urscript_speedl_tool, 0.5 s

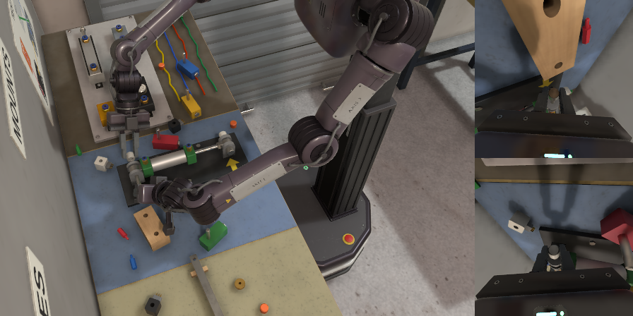R -300 1133 825, -1 78 -63, 90 29 34, 22. L -250 1134 695, -58 68 45, -82 -49 -30, 21. Base. Camera 1189, 0 81 58, 100 -1 0

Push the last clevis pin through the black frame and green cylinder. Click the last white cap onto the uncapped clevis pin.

speedl(in_tool([-0.019, 0.002, 0.014, 0.00, 0.00, 0.00]), a=5) # right
rq_move(255) # right
speedl(in_tool([-0.051, 0.000, 0.041, -0.01, -0.01, 0.00]), a=5) # left
rq_move(255) # left
set_base([0.000, 0.000, 0.000])
